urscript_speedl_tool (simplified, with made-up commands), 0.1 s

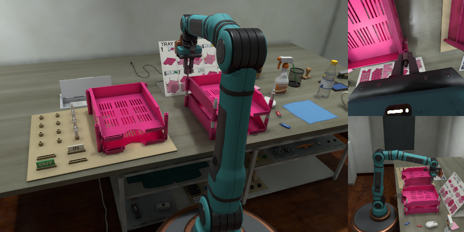R 89 537 1307, 0 100 0, -94 0 -33, 14. Camera 734, 2 52 85, 100 -4 0

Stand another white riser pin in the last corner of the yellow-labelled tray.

speedl(in_tool([-0.002, 0.001, 0.049, 0.00, 0.00, 0.00]), a=5)
rq_move(253)
